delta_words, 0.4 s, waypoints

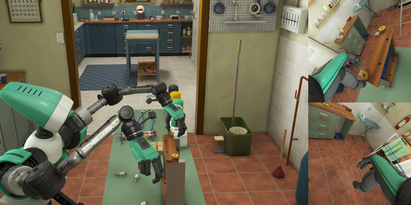R -18 632 933, 0 100 0, 65 0 -76, 44, tips 15 17 124, 24 76 125, 7 76 125, -10 40 66, -21 39 60. L 93 705 1397, 0 100 0, -78 0 62, 47, tips 13 -14 125, 24 -76 125, 6 -76 125, -10 -41 66, -22 -39 59. Base. Camera 984, 0 37 93, 100 1 0

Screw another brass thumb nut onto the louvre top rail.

R right 1 down 1 near 1 tipaway 0t500500500i500500500m500500500r500500500l500500500 L right 23 near 9 ccw 10 close 9t502491499i500500500m500500500r500500500l500500500 B500500500
